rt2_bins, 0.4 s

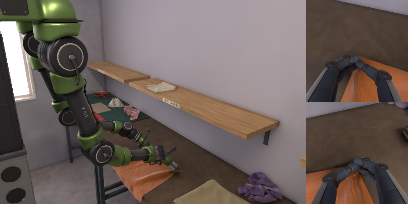R 643 -121 823, 66 -12 -74, -18 -98 0, 0, tips 0 -4 142, 12 1 143, -12 7 145. L 643 126 821, 66 11 -74, 17 -99 0, 0, tips 0 5 143, 12 -4 145, -12 -5 145. Base. Camera -99 -994 1607, 53 78 -33, 83 -56 0

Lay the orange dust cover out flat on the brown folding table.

0 154 128 122 126 121 128 255 128 128 128 128 128 128 128 128 128 153 128 122 128 121 127 255 128 128 128 128 128 128 128 128 128 128 128 128
